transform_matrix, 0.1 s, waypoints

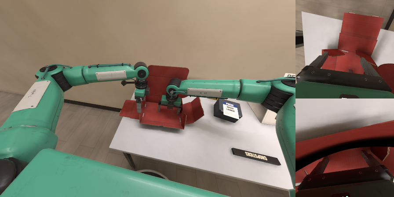R 550 -34 15, 0 0 -100, 2 -100 0, 109. L 507 137 92, -18 -1 -98, 98 5 -18, 108. Base. Camera 130 17 546, 68 15 -72, 21 -98 0
right matrix: 1.000 0.015 0.000 0.550 0.015 -1.000 0.001 -0.034 0.000 -0.001 -1.000 0.015; gripper: 0.109
left matrix: -0.048 0.983 -0.180 0.507 0.999 0.047 -0.008 0.137 0.000 -0.180 -0.984 0.092; gripper: 0.108
base: 0.000 0.000 0.000

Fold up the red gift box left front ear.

right matrix: 1.000 0.009 -0.003 0.551 0.009 -1.000 0.012 -0.035 -0.003 -0.012 -1.000 -0.003; gripper: 0.110
left matrix: -0.044 0.997 -0.059 0.526 0.999 0.044 -0.007 0.138 -0.004 -0.060 -0.998 0.092; gripper: 0.107
base: 0.000 0.000 -0.001
